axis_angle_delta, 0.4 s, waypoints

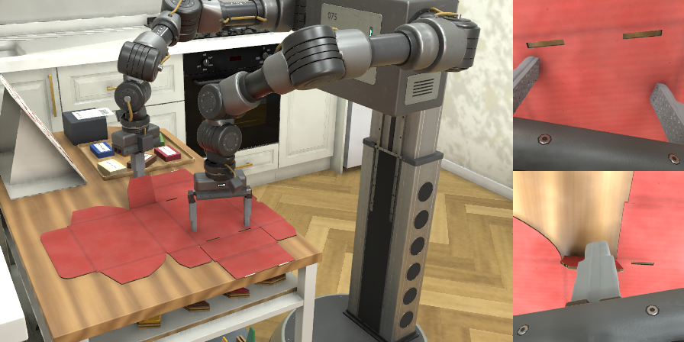R 637 -165 67, 0 0 -100, -97 -25 0, 0. L 542 68 15, 0 0 -100, 94 -35 0, 110. Base. Camera 1123 1066 657, -51 -76 -41, -83 56 1

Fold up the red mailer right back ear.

right position: 0.4 4.5 -0.8; rotation: 0.75 0.65 0.14 0.2
left position: 0.0 -0.1 -1.3; rotation: -0.99 0.00 -0.17 0.3; gripper: 11.0
